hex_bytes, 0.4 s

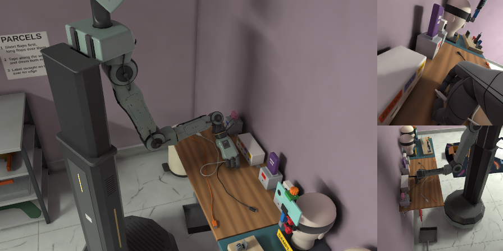R 262 1245 1324, 26 97 6, 26 -1 -97, 11, tips 22 35 129, 23 77 130, 8 53 89, -13 48 80. Base. Camera 1244, 1 60 80, 100 -2 0

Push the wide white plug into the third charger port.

8287B26D278F7F194BE918038127FE800800800800800800800800800800800800
